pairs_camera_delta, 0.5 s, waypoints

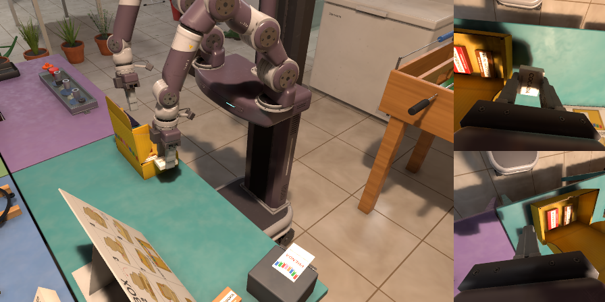R -341 -160 1259, 13 93 33, 58 20 -79, 0. L -187 27 1062, -10 83 55, 55 51 -66, 44. Base. Camera 765, 2 -79 -61

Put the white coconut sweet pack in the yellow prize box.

R: position x=+0 y=+0 z=+0 | L: position x=-50 y=-58 z=+75 rotation rx=+0.4 ry=-0.4 rz=+0.0 grip=-4 | base forward=+0 left=+0 turn_left=+0.0
